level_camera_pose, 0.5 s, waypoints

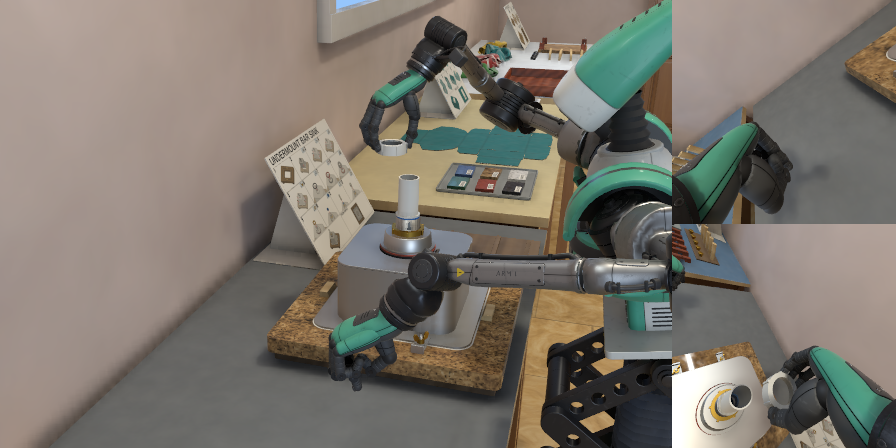R 108 376 1414, 0 100 0, -96 0 -28, 48, tips 15 17 124, 21 79 125, 4 80 125, -12 73 122, -27 75 110. L 31 609 948, -1 100 0, 98 1 -21, 0, tips 22 -44 81, 17 -48 125, 6 -43 75, -10 -40 66, -22 -38 60. Base. Camera 1513, 0 36 93, 100 0 0
R527594603500600500404500472048t500500500i500500500m500500500r500500500l500500500 L508652487499600500598501479000t500500500i500500500m500500500r500500500l500500500 B500500500

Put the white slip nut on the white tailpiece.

R535601595500600500407500463033t502528493i499482497m501489498 Ll499500501
